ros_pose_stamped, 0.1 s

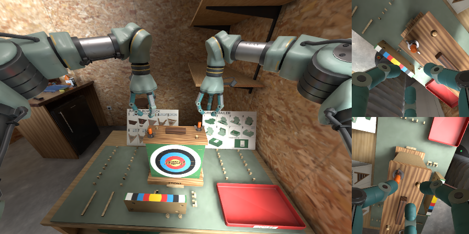R 573 -120 467, 0 0 -100, -96 29 0, 36, tips 0 -29 147, 21 12 147, -21 12 147. L 526 136 482, 0 0 -100, 96 -30 0, 37, tips 0 31 147, 21 -12 147, -22 -12 147. Base. Camera 117 4 714, 85 3 -53, 4 -100 0
right_pose: {position: {x: 0.5734, y: -0.1199, z: 0.4666}, orientation: {x: 0.595, y: -0.804, z: -0.001, w: 0.002}}
right_gripper: {position: 0.0359}
right_thumb: {thumb_x: 0.0000, thumb_y: -0.0293, thumb_z: 0.1471}
right_index: {index_x: 0.0212, index_y: 0.0118, index_z: 0.1470}
right_middle: {middle_x: -0.0210, middle_y: 0.0122, middle_z: 0.1471}
left_pose: {position: {x: 0.5256, y: 0.1358, z: 0.4816}, orientation: {x: -0.805, y: -0.594, z: 0.000, w: 0.002}}
left_gripper: {position: 0.0374}
left_thumb: {thumb_x: 0.0000, thumb_y: 0.0306, thumb_z: 0.1471}
left_index: {index_x: 0.0212, index_y: -0.0125, index_z: 0.1470}
left_middle: {middle_x: -0.0215, middle_y: -0.0125, middle_z: 0.1471}
base: {forward: 0.0000, left: 0.0000, turn_left: 0.000}

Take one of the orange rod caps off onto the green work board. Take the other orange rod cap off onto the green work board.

right_pose: {position: {x: 0.5923, y: -0.1130, z: 0.4455}, orientation: {x: 0.653, y: -0.758, z: -0.001, w: 0.003}}
right_gripper: {position: 0.0007}
right_thumb: {thumb_x: 0.0000, thumb_y: -0.0113, thumb_z: 0.1391}
right_index: {index_x: -0.0038, index_y: -0.0022, index_z: 0.1330}
right_middle: {middle_x: 0.0030, middle_y: -0.0018, middle_z: 0.1331}
left_pose: {position: {x: 0.5376, y: 0.1333, z: 0.4544}, orientation: {x: -0.759, y: -0.652, z: 0.001, w: 0.002}}
left_gripper: {position: 0.0149}
left_thumb: {thumb_x: 0.0000, thumb_y: 0.0186, thumb_z: 0.1421}
left_index: {index_x: 0.0052, index_y: -0.0025, index_z: 0.1390}
left_middle: {middle_x: -0.0046, middle_y: -0.0025, middle_z: 0.1391}
base: {forward: -0.0001, left: 0.0000, turn_left: 0.000}
